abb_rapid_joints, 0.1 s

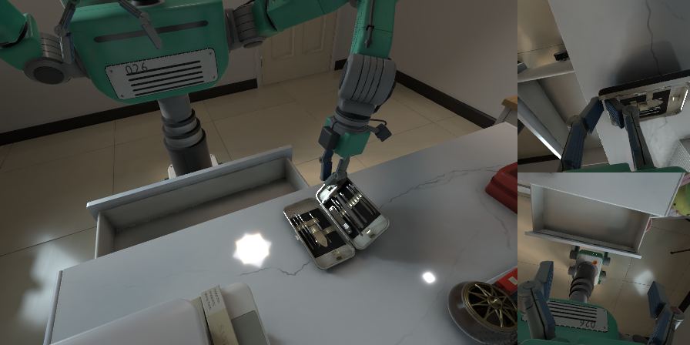R joints 151 14 61 93 -32 -86 60, 395 -68 1074, 0 0 -100, 0 -100 0, 116. L joints 121 36 48 88 -54 -63 127, 571 266 808, 1 -19 -98, 100 4 1, 4. Torso joints 132. Base. Camera 908 -3 1220, -69 23 -68, 36 93 -5
T_ROB_R: MoveAbsJ [151.4,14.3,61.2,92.5,-31.8,-85.5,59.6], vmax, fine, tool0;
T_ROB_R: g_MoveTo 116.0;
T_ROB_L: MoveAbsJ [121.2,35.7,47.6,88.4,-53.9,-62.8,126.9], vmax, fine, tool0;
T_ROB_L: g_MoveTo 4.2;
Set_torso [132.3];
Set_base [0.0,0.0,0.0];

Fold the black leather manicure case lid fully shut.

T_ROB_R: MoveAbsJ [151.4,14.3,61.2,92.7,-31.9,-85.3,59.6], vmax, fine, tool0;
T_ROB_L: MoveAbsJ [123.5,26.7,44.6,87.3,-58.4,-68.0,134.2], vmax, fine, tool0;
T_ROB_L: g_MoveTo 0.0;
Set_base [0.1,0.0,0.0];
